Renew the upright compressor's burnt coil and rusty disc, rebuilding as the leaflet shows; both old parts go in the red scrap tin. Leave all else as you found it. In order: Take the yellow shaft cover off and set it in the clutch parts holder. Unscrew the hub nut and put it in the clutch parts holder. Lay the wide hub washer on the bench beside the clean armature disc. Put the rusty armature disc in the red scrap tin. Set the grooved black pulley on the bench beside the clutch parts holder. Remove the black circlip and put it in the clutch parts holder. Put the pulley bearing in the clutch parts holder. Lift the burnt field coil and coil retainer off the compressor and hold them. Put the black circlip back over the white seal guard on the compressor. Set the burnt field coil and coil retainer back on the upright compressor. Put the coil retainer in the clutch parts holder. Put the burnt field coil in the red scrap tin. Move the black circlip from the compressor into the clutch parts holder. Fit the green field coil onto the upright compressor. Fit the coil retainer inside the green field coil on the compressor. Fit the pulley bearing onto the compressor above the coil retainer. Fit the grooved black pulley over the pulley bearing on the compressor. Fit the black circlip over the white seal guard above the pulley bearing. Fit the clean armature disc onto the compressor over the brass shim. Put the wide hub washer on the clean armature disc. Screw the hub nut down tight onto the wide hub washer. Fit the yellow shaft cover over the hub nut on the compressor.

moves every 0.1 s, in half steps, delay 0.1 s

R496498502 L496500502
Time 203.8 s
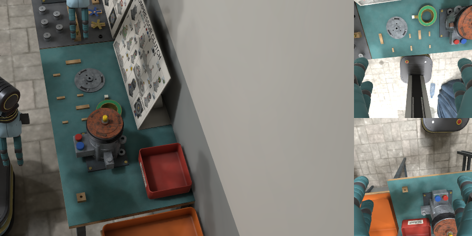C556 R426804423500600500483500599111t519434631i519566631m481566631r481434631e377765367 L460779519500600500517500401112t519566631i519434631m481434631r481566631e390742546

L477502508500506500500
L450506516500516500500
L415508528500526500500
L387510536498534499500
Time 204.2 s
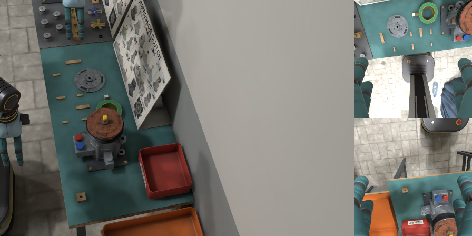C556 R426804422500600500483499599111t519434631i519566631m481566631r481434631e377765367 L454780521500600501509501400112t519566631i519434631m481434631r481566631e385736555

L372512540500538500500
L369514538499542502500e421472603
L376514535499540502500e425484589
R500500500 L387514533500536503500e433494578
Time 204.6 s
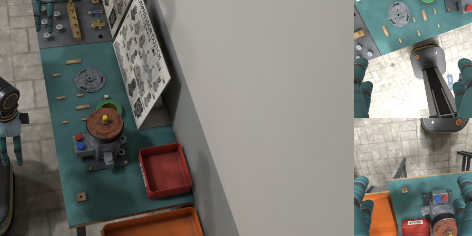C556 R426804423500600500483500599111t519434631i519566631m481566631r481434631e377765367 L434782527502600500488501401112t519566631i519434631m481434631r481566631e374731571

L416510527500526503500e454502556
L453506516e478504528
Le494502508
hold
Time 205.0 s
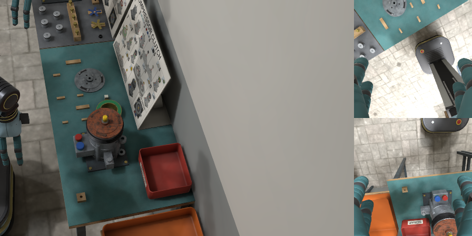C556 R426804423500600500483500599111t519434631i519566631m481566631r481434631e377765367 L421784530501600500474501403112t519566631i519434631m481434631r481566631e364730582

hold
hold
L496498502
hold
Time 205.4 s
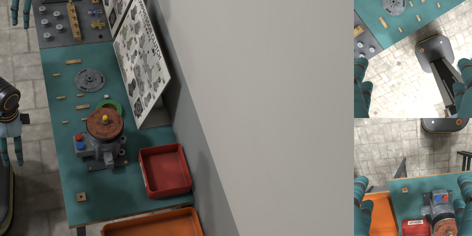C556 R426804423500600500483500599111t519434631i519566631m481566631r481434631e377765367 L421784530500600500474500403112t519566631i519434631m481434631r481566631e364730582

L495496504
L495496504
L495498504
hold
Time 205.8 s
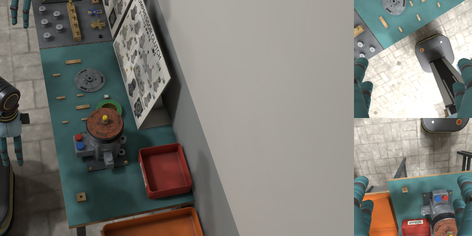C556 R426804423500600500483500599111t519434631i519566631m481566631r481434631e377765367 L421784530500600500474500403112t519566631i519434631m481434631r481566631e364730582

L496500502
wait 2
B504497502
B512490507
B522481514
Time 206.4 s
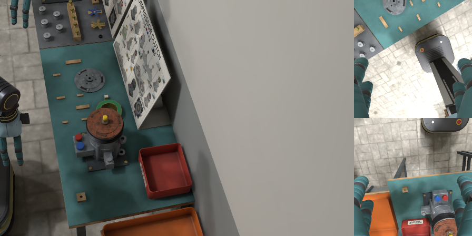C556 R427804423500600500483500599111t519434631i519566631m481566631r481434631e380765366 L421783531501600500474500403112t519566631i519434631m481434631r481566631e366730581

B531473519
B539467523
B545463527
B549460529
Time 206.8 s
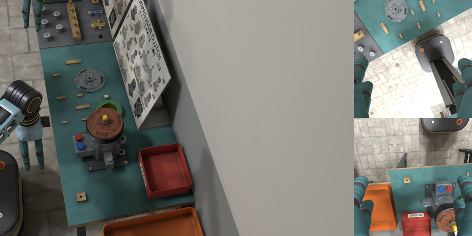C556 R443804420500600500478500598111t519434631i519566631m481566631r481434631e397765361 L432784528501600500479500402112t519566631i519434631m481434631r481566631e373730576

B550459530
B548460529
B545463527
B539467524
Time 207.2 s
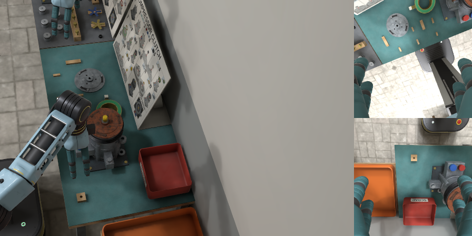C556 R473804417499600500470500595111t519434631i519566631m481566631r481434631e431765355 L453784523500600500488500401112t519566631i519434631m481434631r481566631e389730566

B532473519
B523480514
B513489508
hold
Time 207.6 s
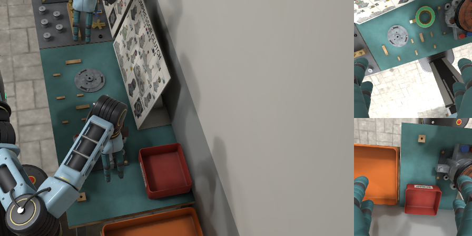C556 R493804417499600500464499593111t519434631i519566631m481566631r481434631e455765352 L466784521500600501493500400112t519566631i519434631m481434631r481566631e399730561

hold
hold
hold
hold
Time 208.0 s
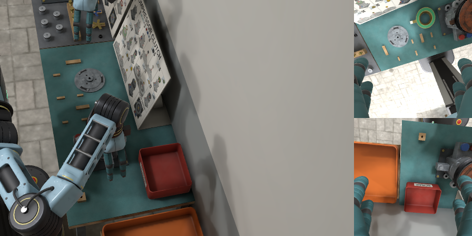C556 R493803417500600500464500593111t519434631i519566631m481566631r481434631e456765352 L465783522501600500494500400112t519566631i519434631m481434631r481566631e400730561

hold
hold
hold
R494498501
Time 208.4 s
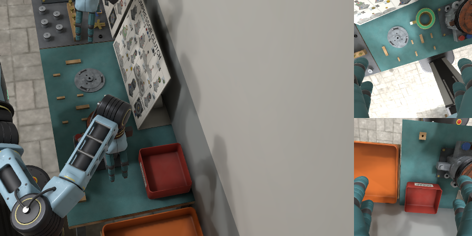C556 R494804417500600500464500593111t519434631i519566631m481566631r481434631e457765352 L467784521500600500494500400112t519566631i519434631m481434631r481566631e400730560

R497508500e502506501 L497508500e503510500
R499524502e502522501 L499524502e503526500
R499540502e502540501 L499542502e503542500
R497546500e502548501 L499548502e501550498
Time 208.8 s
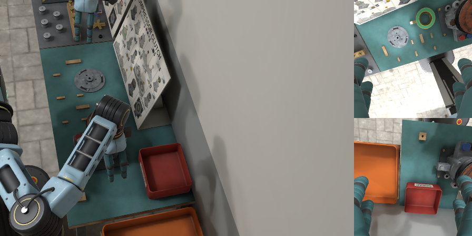C556 R494807417500600500464500593111t519434631i519566631m481566631r481434631e457769352 L467786521500600500494500400112t519566631i519434631m481434631r481566631e400734561

R497542500e502544501 L497542500e501546498
R497526500 L496526499e501530498
hold
hold
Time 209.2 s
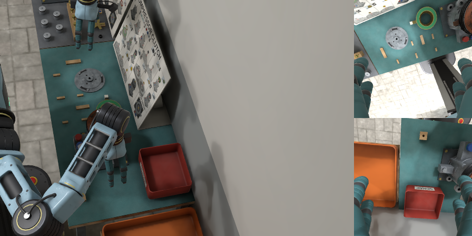C556 R494813417500600500464500593111t519434631i519566631m481566631r481434631e457774352 L467793521500600500494500400112t519566631i519434631m481434631r481566631e400739560

hold
hold
hold
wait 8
R496502517500492500500t500508500i500492500m500492500r500508500 L498522499500532500500t500492500i500508500m500508500r500492500
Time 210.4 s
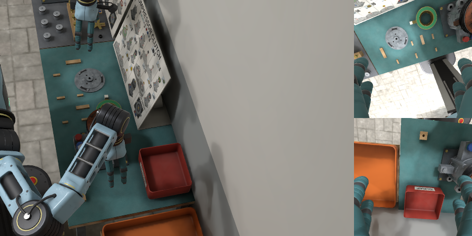C556 R494813417500600500464500593111t519434631i519566631m481566631r481434631e457775352 L467793521500600500494500400112t519566631i519434631m481434631r481566631e400740560

R493506534500482500500t500512500i500488500m500488500r500512500 L498544496500564500500t500488500i500512500m500512500r500488500
R492508546500474500500t500511500i500489500m500489500r500511500e526478526 L498560496499588502500t500488500i500512500m500512500r500488500e522534525
R493508551500472500500t500511499i500489499m500489499r500511499 L500564497499594502500t500489500i500511500m500511500r500489500e521534522
R493510549500474500500t500511500i500489500m500489500r500511500 L498564496498596499500t500489500i500511500m500511500r500489500e521534519
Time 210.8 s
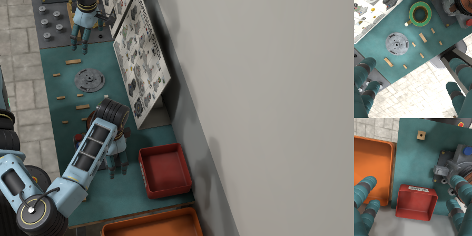C556 R493815422500600500454500589092t519446631i519555632m481555632r481445632e459772355 L467801521500600500458500409093t519554631i519445631m481445631r481555631e403743563

R491508548501474498500t500511495i500489497m500489497r500511497 L497564493498596499500t500489500i500511500m500511500r500489500e521536519
R491508548501474498500t500513488i500488490m500488490r500512490 L496562492498594499500t500489500i500511500m500511500r500489500e522536518
R491508548501474498500t500516482i500486485m500486485r500514485 L497562493500594500500t500489500i500511500m500511500r500489500e523536516
R493510549500474500500t500514485i500485484m500485484r500515484 L498562496500594500500t500489500i500511500m500511500r500489500e524538514
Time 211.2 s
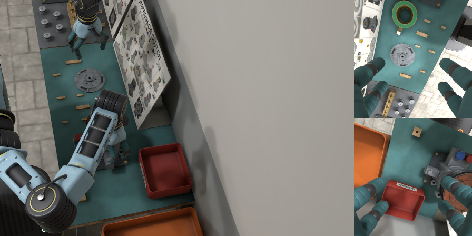C556 R492816431500600499440500580063t519462624i519541627m481541627r481459627e463768360 L467812519500600500415500448067t519541631i519457631m481457631r481543631e406749566

R493510549502474501500t500510489i500488487m500488487r500512487 L498564496500596500500t500488500i500511500m500511500r500489500e522538513
R491508548502474501500t500504496i500491490m500491490r500509490 L499562494500594500500t500489500i500512500m500512500r500488500e521536512
R491508548503474500500t500502497i500497496m500497496r500503496 L497560493498590499500t500494500i500511500m500511500r500489500e520534509
R492508546501472498500t500502498i500498497m500498497r500502497 L496540495498562499500t500496500i500506500m500506500r500494500
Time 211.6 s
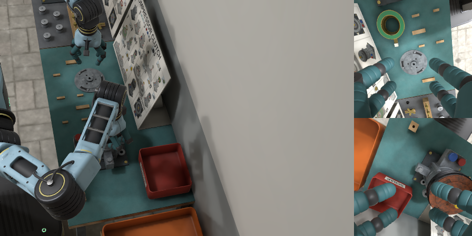C556 R491818441500600499427500568036t519474610i519526611m481526611r481474611e468762368 L467825518500600500401500510039t519526631i519472632m481472632r481528632e411757569

R492508546501472498500t500502499i500497499m500497499r500503499 L497520498498532499500t500496499i500505499m500505499r500495499
R491508545500474500500t500507496i500489494m500489494r500511494 Lt500499499i500502499m500502499r500498499
R491508545502474501500t500503499i500496498m500496498r500504498
R492510546502474501500t500499500i500501500m500501500r500499500 Lt500501500
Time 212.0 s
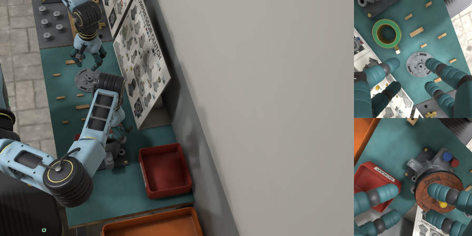C556 R490820449500600499417500555024t519479607i519520607m481520607r481480607e472760375 L467827518500600500403500524032t519524631i519476631m481476631r481524631e412758570

R491510548503474500500
R491510548501474498500t500497501
R490508546501474498500
R491508545500474500500
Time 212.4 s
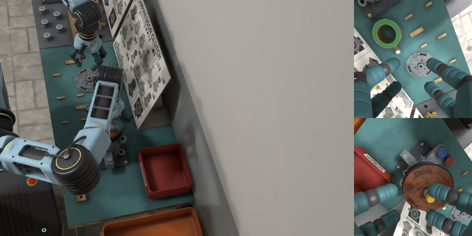C556 R489822457500600499409500541031t519476609i519524609m481524609r481476609e476758382 L467827518500600500403500524033t519525631i519476631m481476631r481524631e412758570

R491508545502474501500
R491510545503474500500
R492510543503474500500
R491510540501476498500
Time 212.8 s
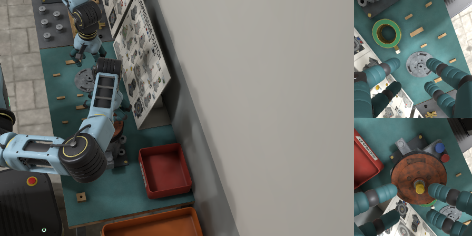C556 R487823464500600500404500528032t519476609i519524609m481524609r481476609e478758388 L467827518500600500403500524033t519525631i519476631m481476631r481524631e412758570

R492508536500478500500
R492510533500480500500
R494512530500482500500
R493512527501484498500
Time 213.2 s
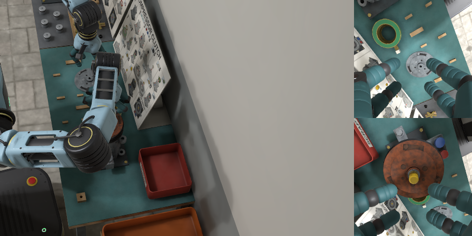C556 R486826471500600499401500513032t519476609i519524609m481524609r481476609e480759396 L467827518500600500403500524033t519525631i519476631m481476631r481524631e412758570

R494512523503486500500e503500524
R495512514
R498512506
R497508500500498500500
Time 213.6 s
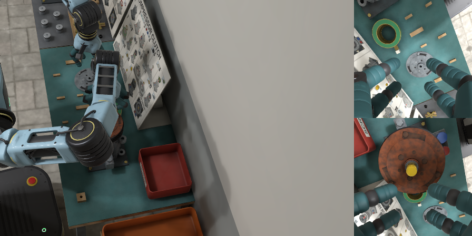C556 R486828475500600500400500507032t519476609i519524609m481524609r481476609e481759399 L467827518500600500403500524033t519524631i519476631m481476631r481524631e412759570

R498504499
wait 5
R497498498 L500500497
L501500496
hold
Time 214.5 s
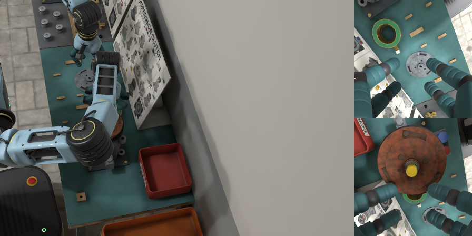C556 R486829474500600500400500506032t519476609i519524609m481524609r481476609e481759399 L467827518500600500403500524033t519524631i519476631m481476631r481524631e412759569

hold
hold
hold
R496514495t500505500i500495500m500495500r500505500
R497530491
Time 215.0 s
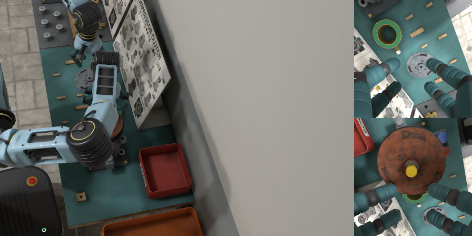C556 R486828474500600500400500506032t519476609i519524609m481524609r481476609e481759399 L467827518500600500403500524033t519524631i519476631m481476631r481524631e412759569

R499542487i500495500m500495500r500505500
R500544486t500505500i500495500m500495500r500505500
R500530490t500505500i500495500m500495500r500505500
R499514494501502498500t500505500i500495500m500495500r500505500
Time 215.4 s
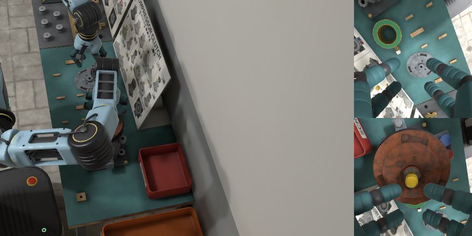C556 R486835473500600500400500506021t519481609i519518609m481518609r481482609e482761399 L467827518500600500403500524033t519524631i519476631m481476631r481524631e412759569

R498502499501500498500t500505500i500495500m500495500r500505500
Rt500505500i500495500m500495500r500505500
Rt500499500i500501500m500495500r500505500
Ri500501500m500495500r500505500
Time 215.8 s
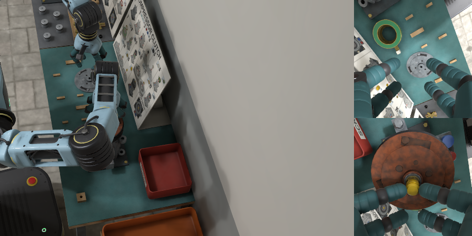C556 R486837472500600500400500506011t519486609i519514609m481513609r481487609e482762398 L467827518500600500403500524033t519524631i519476631m481476631r481524631e412759569

Rm500495500r500505500
Rm500495500r500505500
Ri500499499m500499500r500501500
Rt500507496i500490493m500492494r500508494
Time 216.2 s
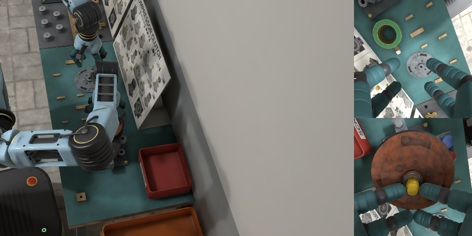C556 R486837472500600500400500506014t519485609i519515610m481507609r481493609e482762398 L467827518500600500403500524033t519524631i519476631m481476631r481524631e412759569

Rt500513491i500482485m500485485r500515485
Rt500515487i500478479m500481478r500519478
Rt500511491i500483485m500483483r500517483
Rt500511493i500483487
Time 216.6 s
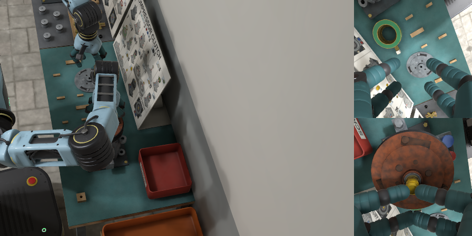C556 R486836472500600500400500506004t519489606i519510606m481505606r481495606e482762398 L467827518500600500403500524033t519525631i519476631m481476631r481524631e412759569

Rt500511492
Ri500482486m500483484r500517484
Rt500512491i500482485m500482483r500518483
hold
R498500499
R498496499
R498494499
R498492499
R498490499t500512489i500482483m500482482r500518482
R498488499
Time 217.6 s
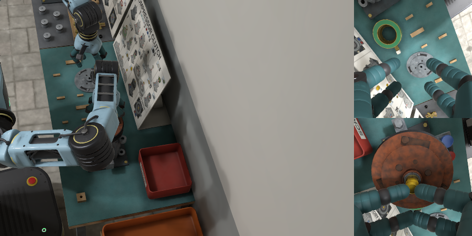C556 R486836472500600500400500506004t519489608i519509608m481505607r481495607e482762398 L467827518500600500403500524033t519524631i519476631m481476631r481524631e412759569

hold
R498494499
R498496499
R498494499
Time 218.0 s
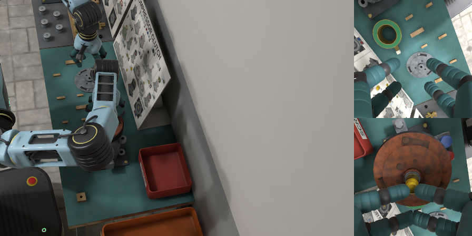C556 R486834472500600500400500506004t519489607i519509608m481505607r481495607e482761398 L467827518500600500403500524033t519524631i519476631m481476631r481524631e412759569

hold
R498494499
hold
R498494499
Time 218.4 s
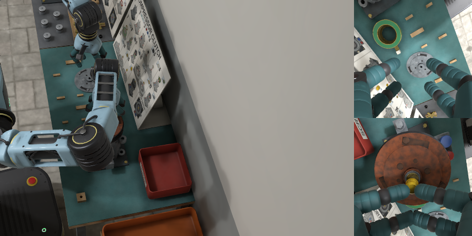C556 R486833472500600500400500506004t519489607i519509608m481505607r481495607e482761397 L467827518500600500403500524033t519524631i519476631m481476631r481524631e412759569

hold
R497494500
hold
hold
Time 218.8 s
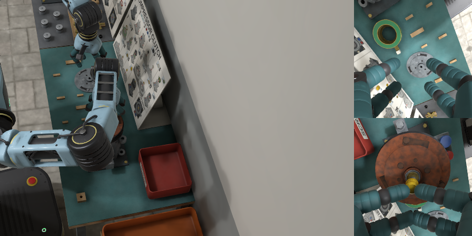C556 R486833472500600500400500506004t519489607i519509608m481505607r481495607e481761397 L467827518500600500403500524033t519524631i519476631m481476631r481524631e412759569

hold
R496482488500510500500
R492470473500522500500
R487474445500542500500
R483492423500562500500
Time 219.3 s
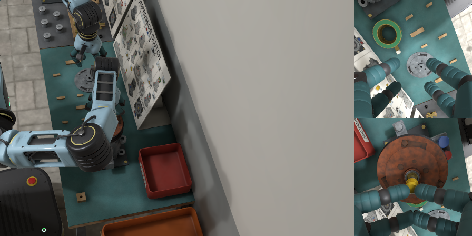C556 R486830471500600500401500511004t519489607i519509608m481505607r481495607e481760395 L467827518500600499403500524033t519524631i519476631m481476631r481524631e412759569

R481514401499578502500
R479530390499586502500e464516402 L501500491
R476548388499586502500e460532399 L515502457
R475562392499582502500e462560400 L532504420
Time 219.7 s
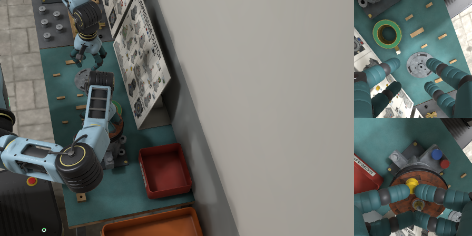C556 R483831455500600501414500551004t519489607i519509608m481505607r481495607e476761380 L467827517500600499403500524033t519525631i519476631m481476631r481524631e412759569

R475580407499570502500e469582415 L543506389
R481596423499558502500e475594431 L549508378
R485612448497538500500e488586458 L548508375
R489620470498524499500e502574487 L547508377
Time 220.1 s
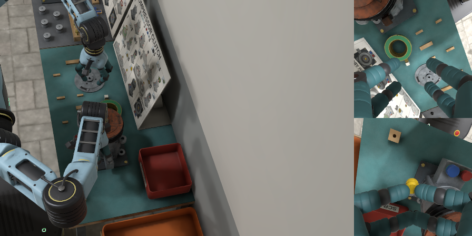C556 R480844438500600501445499583004t519489607i519509608m481505607r481495607e470773364 L474828501499600500403499524033t519524631i519476631m481476631r481524631e425757557

R493624485498512499500e512564501 L545508383
R493624493498506499500e518560510 L541512389
R495616494501504498500 L534520409
R495604497501502498500e513550516 L524526434500500497500
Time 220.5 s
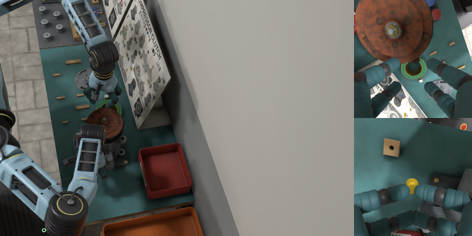C556 R479866434499600500455500589004t519489607i519509608m481505607r481495607e471786363 L483830481499600500403499524033t519524631i519476631m481476631r481524631e436760539

R497584500e512538514 L512522465
R496564502e510534514
R498538503e504522508
L497498500
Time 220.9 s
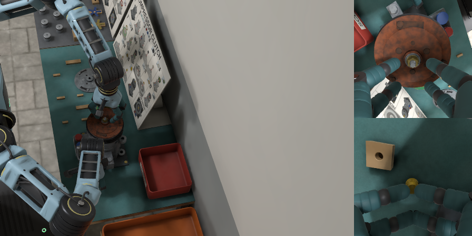C556 R478884433499600500456500590004t519489607i519509608m481505607r481495607e473794366 L487834472500600501403499524033t519524631i519476631m481476631r481524631e440763530

hold
R497500500
hold
hold
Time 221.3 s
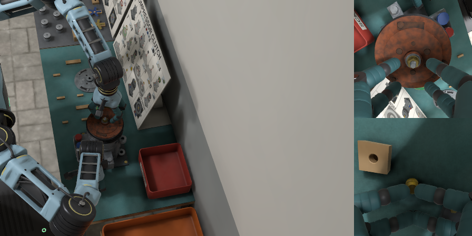C556 R478885433500600500455500590004t519489607i519509608m481505607r481495607e473795366 L487834472500600500403500524033t519524631i519476631m481476631r481524631e440763530

hold
R498498503 L497500505
hold
hold
hold
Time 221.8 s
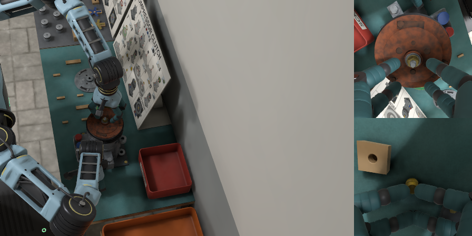C556 R478885434500600500455500590004t519489607i519509608m481505607r481495607e473795366 L487834472500600500403500524033t519524631i519476631m481476631r481524631e440763531

hold
Rt500507495i500490492m500490492r500510492 L499502502t500496500i500504500m500504500r500496500
Rt500500499i500500501m500500501r500500499 L499504502
Rt500498500i500502500m500502500r500498500 L498504503t500496500
Rt500496500i500504500m500504499r500496499 L496502502t500496500i500504500m500504500r500496500
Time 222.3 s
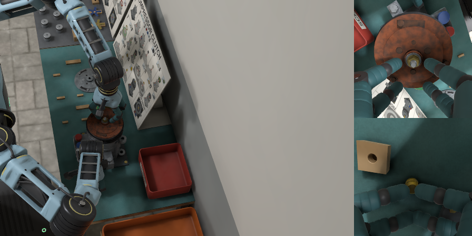C556 R478885434500600500455500590005t519488607i519510608m481506608r481493608e473795366 L487835472500600500403500524026t519521631i519479631m481479631r481521631e440763531

Rt500489501i500511500m500513500r500487500 Lt500496500i500504500m500504500r500496500
Ri500511501m500514501r500486501 L497500500500498500500t500496500i500504500m500504500
Rt500494501 Lt500496500i500504500m500504500r500496500
Rm500507501 Lt500496500i500504500m500504500r500496500
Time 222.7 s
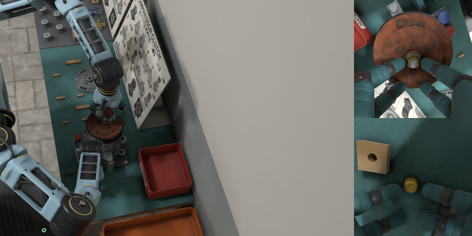C556 R478885434500600500455500590024t519479608i519519609m481517608r481483608e473795366 L487835472500600500403500523018t519517631i519483631m481483631r481517631e440763531

L496498502500498500500t500496500i500504500m500504500
Lt500496500i500504500m500504500r500496500
Lt500501500i500504500m500504500r500496500
Rr500499500 L497500500500498500500i500499500m500504500
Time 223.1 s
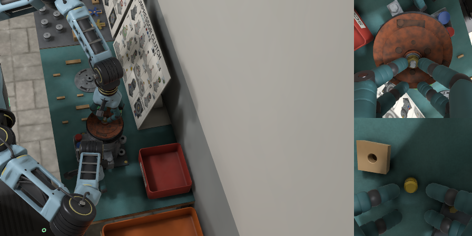C556 R478885434500600500455500590027t519478608i519522609m481522609r481479609e473795366 L487835472500600500402500522011t519513631i519486631m481487631r481513631e440763531

Lm500504501r500496501
Lm500504500r500496500
L496498502498498499500m500504500r500496500
L496498502498496499500m500505500r500495500
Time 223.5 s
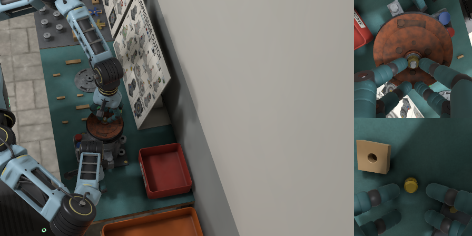C556 R478885434500600500455500590027t519478608i519522609m481522609r481478609e473795366 L487835472500600500402500521014t519515631i519485631m481492631r481509631e440763531

R499500502500502500500 L496498502500490500500t500497499i500505498m500505498r500495498
L494498501500482500500t500488495i500519492m500517491r500483491
R499502502500500500500 L493500500500470500500t500496501i500504501m500502500r500497500
L490498500500460500500t500497499i500505498m500507497r500493497
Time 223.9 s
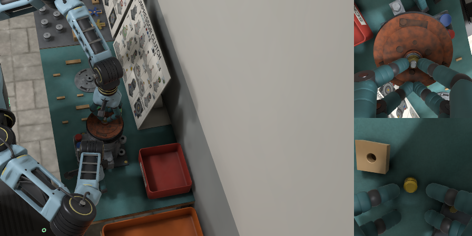C556 R478885434500600500456500590027t519478608i519522609m481522609r481478609e473795366 L487835472500600500401500514008t519512630i519488630m481495630r481506630e440763531

L489498502500450500500t500489495i500517491m500519489r500481489
R497494500 L487500501500442500500t500481489i500530482m500531479r500470479
R497470500 L486500500500430500500t500480489i500531481m500532478r500469478
R497444500 L483498496500416500500i500531481r500469478e491478489
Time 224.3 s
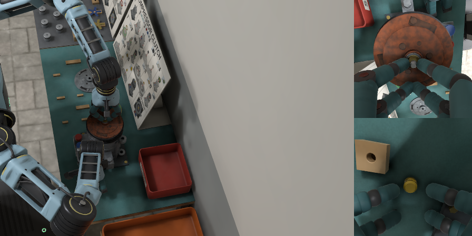C556 R478885434500600500456500590027t519478608i519522609m481522609r481478609e474795366 L485835472500600500401500483008t518512630i519488630m481495630r481505630e439761531

R497420500 L483498493501398498500m500531478e488472482
R497406500 L482498490500382500500e487468476
R497398500 L483498486500372500500e488470472
R500394500 L487498484500366500500e487470466
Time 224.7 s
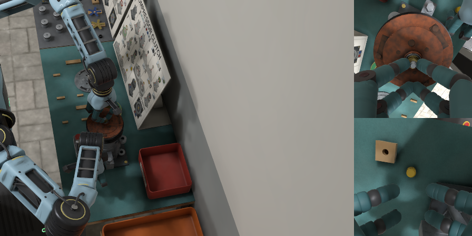C556 R478871434500600501456500590027t519478608i519522609m481522609r481478609e471791362 L482835471500600500431500428007t518511630i519489630m481495630r481505630e437757528

R506396495500494500500 L491498482500366500500e487474462
R515396486500488500500 L494500481500366500500e486476456
R529400472497478500500 L499498480500366500500e492486463
R543402459497468500500 L504498481500366500500e498498472
